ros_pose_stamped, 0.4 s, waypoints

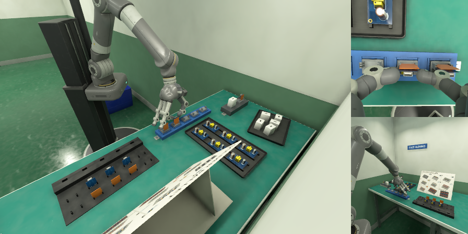R 527 -345 72, 14 -25 -96, -78 -63 4, 24, tips 0 -27 159, 30 109 169, 0 21 160, -30 109 169. Base. Camera 530 -987 564, 0 80 -61, 100 0 0
pose: {position: {x: 0.5273, y: -0.3452, z: 0.0723}, orientation: {x: 0.894, y: -0.425, z: 0.119, w: 0.081}}
gripper: {position: 0.0242}
thumb: {thumb_x: 0.0000, thumb_y: -0.0269, thumb_z: 0.1586}
index: {index_x: 0.0303, index_y: 0.1093, index_z: 0.1694}
middle: {middle_x: 0.0000, middle_y: 0.0207, middle_z: 0.1604}
ring: {ring_x: -0.0303, ring_y: 0.1092, ring_z: 0.1695}
base: {forward: 0.0000, left: 0.0000, turn_left: 0.000}

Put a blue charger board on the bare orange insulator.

pose: {position: {x: 0.5273, y: -0.3452, z: 0.0732}, orientation: {x: 0.894, y: -0.425, z: 0.119, w: 0.081}}
gripper: {position: 0.0289}
thumb: {thumb_x: 0.0000, thumb_y: -0.0299, thumb_z: 0.1587}
index: {index_x: 0.0303, index_y: 0.1100, index_z: 0.1696}
middle: {middle_x: 0.0000, middle_y: 0.0237, middle_z: 0.1604}
ring: {ring_x: -0.0303, ring_y: 0.1099, ring_z: 0.1697}
